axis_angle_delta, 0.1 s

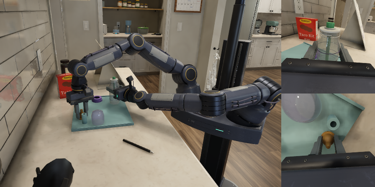R 574 -475 25, 0 0 -100, 98 -21 0, 28. L 351 -481 97, -18 -98 0, -98 18 0, 54. Base. Camera 1103 220 480, -76 -53 -38, -58 82 3

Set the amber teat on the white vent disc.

right position: -0.6 0.0 0.6; gripper: 2.5
left position: 0.0 0.0 0.0; rotation: -0.57 -0.66 0.49 0.1; gripper: 4.4
base: 0.0 0.0 0.0
